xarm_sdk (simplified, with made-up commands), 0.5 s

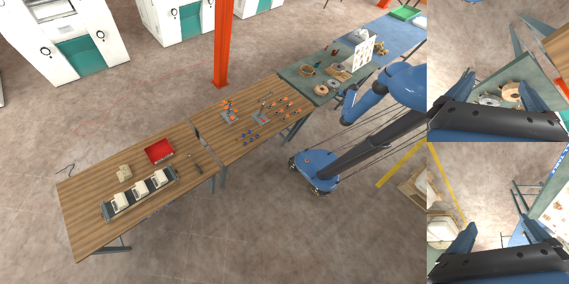R 503 -653 346, 32 -32 -89, 72 69 1, 94. L 423 56 148, 33 -15 -93, 42 91 0, 94. Base. Camera -733 1406 1446, 50 -5 -87, -8 -100 1
right.set_servo_cartesian([503.0, -653.3, 346.0, 179.6, 26.7, 133.7])
right.set_gripper_position(850)
left.set_servo_cartesian([422.6, 56.2, 147.6, 179.7, 21.6, 154.8])
left.set_gripper_position(850)
base.move(0.0, 0.0, 0.0)

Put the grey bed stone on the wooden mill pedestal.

right.set_servo_cartesian([502.4, -652.8, 346.6, 179.6, 26.8, 133.7])
left.set_servo_cartesian([422.2, 56.7, 147.7, 179.8, 21.6, 154.8])
base.move(44.6, -75.2, -0.1)
